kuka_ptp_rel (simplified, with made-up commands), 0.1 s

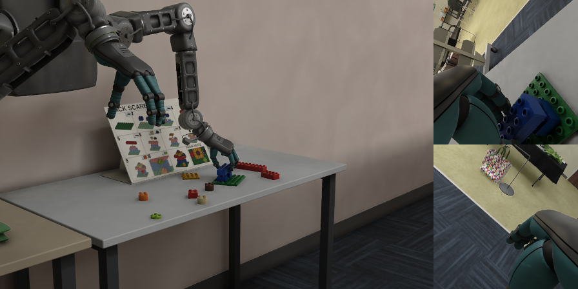R joints 44 47 -22 113 46 -96 31, 563 -298 1137, 0 0 -100, 100 0 0, 96, tips 15 -12 123, 21 106 124, 4 106 125, -13 107 122. L joints -7 103 -72 109 -30 -43 127, 200 653 790, -10 41 -91, -97 -26 -1, 27, tips 15 -25 124, 23 -67 125, 7 -67 125, -10 -43 56. Torso joints 402. Base. Camera 1265 -1163 1308, -51 84 -20, 86 52 0

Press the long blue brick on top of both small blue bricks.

L: GRIP(11.5)
